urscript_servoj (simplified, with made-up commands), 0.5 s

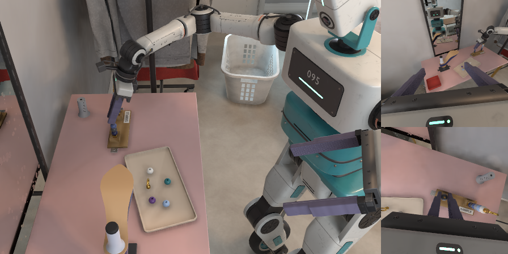R joints 75 59 -76 84 -110 73 38, 593 -412 887, 35 -7 -94, -22 -98 0, 20. L joints 32 69 24 122 -74 86 5, 416 288 1227, 66 -57 -48, -63 -77 5, 128. Torso joints 349. Base. Camera 793 652 1774, -32 -68 -66, -91 41 1
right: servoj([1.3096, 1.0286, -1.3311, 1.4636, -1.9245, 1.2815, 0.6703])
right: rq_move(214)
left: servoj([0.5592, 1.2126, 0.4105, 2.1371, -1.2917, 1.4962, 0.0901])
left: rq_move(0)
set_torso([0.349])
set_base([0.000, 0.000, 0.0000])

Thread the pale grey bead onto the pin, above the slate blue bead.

right: servoj([1.2905, 1.0256, -1.3367, 1.4584, -1.9339, 1.2592, 0.6744])
right: rq_move(189)
